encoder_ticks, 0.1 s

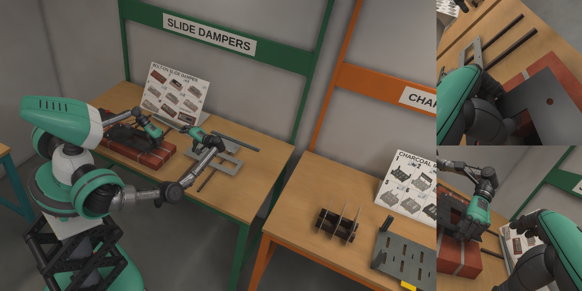R joints 74 14 -33 50 108 -86 -72, 612 -18 193, -5 58 -82, -6 81 58, 96, tips 15 -12 123, 21 106 124, 4 106 125, -13 107 122, -28 104 102. L joints 42 40 -25 98 79 -77 -40, 530 157 63, 4 -12 -99, -37 92 -12, 0, tips 17 -35 122, 17 -53 125, 6 -46 62, -10 -43 56, -22 -42 51. Torso joints 212. Base. Camera -245 -1133 1397, 52 54 -66, 76 -64 8
2891,2212,1670,2615,3273,1073,1230,96,15,-12,123,21,106,124,4,106,125,-13,107,122,-28,104,102,2526,2500,1766,3164,2943,1173,1593,0,17,-35,122,17,-53,125,6,-46,62,-10,-43,56,-22,-42,51,212,0,0,2048

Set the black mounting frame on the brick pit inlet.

2890,2212,1670,2618,3273,1074,1232,96,15,-12,123,21,106,124,4,106,125,-13,107,122,-28,104,102,2534,2500,1759,3161,2937,1164,1599,0,19,-49,117,18,-43,121,6,-45,63,-10,-43,56,-21,-41,51,212,0,0,2048
